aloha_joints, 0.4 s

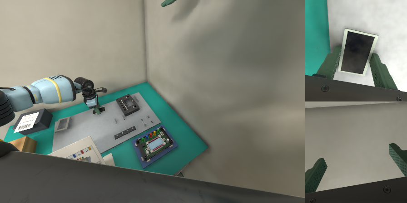R joints 161 2 -137 66 -27 19 -95, 632 53 1461, 76 56 -33, -17 -33 -93, 110. L joints 97 54 -106 73 -87 68 -42, 523 439 881, 0 0 -100, -88 -48 0, 51. Torso joints 493. Base. Camera 127 11 1418, 69 9 -71, 14 -99 0
[1.696, 0.941, -1.857, 1.275, -1.527, 1.192, -0.733, 0.46, 2.808, 0.032, -2.388, 1.155, -0.465, 0.335, -1.665, 1.00, 0.493, 0.000, 0.000, 0.000]

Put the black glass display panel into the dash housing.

[1.707, 0.946, -1.854, 1.284, -1.527, 1.204, -0.730, 0.37, 2.808, 0.032, -2.389, 1.156, -0.465, 0.335, -1.665, 1.00, 0.493, 0.000, 0.000, 0.000]
